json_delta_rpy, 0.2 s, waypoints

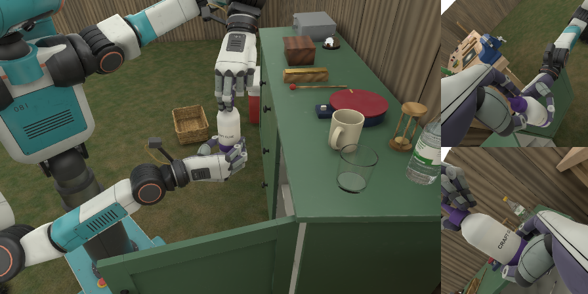R 456 296 915, -26 96 4, 96 26 3, 38, tips 14 17 122, 21 71 123, 4 70 123, -13 71 120, -28 67 108. L 451 293 1025, -3 -3 -100, -54 84 -1, 33, tips 15 -24 122, 23 -72 123, 6 -72 122, -9 -31 78, -18 -32 70. Camera 867 -84 1335, -61 50 -61, 68 73 -7

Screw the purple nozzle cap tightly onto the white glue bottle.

{"right": {"position": {"x": 0.0, "y": -0.3, "z": 0.6}, "grip": 0.26, "thumb": {"thumb_x": 4.4, "thumb_y": 33.1, "thumb_z": -11.0}, "index": {"index_x": -0.9, "index_y": -20.6, "index_z": -5.1}, "middle": {"middle_x": 0.3, "middle_y": -6.7, "middle_z": -2.0}, "ring": {"ring_x": 0.1, "ring_y": -5.3, "ring_z": -0.7}, "little": {"little_x": 1.5, "little_y": -0.5, "little_z": -0.1}}, "left": {"position": {"x": -0.7, "y": -1.7, "z": 0.5}, "rotation": {"roll": 0.0, "pitch": 0.0, "yaw": 23.0}, "thumb": {"thumb_x": 0.0, "thumb_y": -0.2, "thumb_z": 0.0}, "index": {"index_x": 0.0, "index_y": -0.4, "index_z": 0.5}, "middle": {"middle_x": 0.0, "middle_y": 0.1, "middle_z": 0.0}, "ring": {"ring_x": 0.0, "ring_y": 0.1, "ring_z": -0.4}, "little": {"little_x": 0.4, "little_y": -0.3, "little_z": 0.6}}}
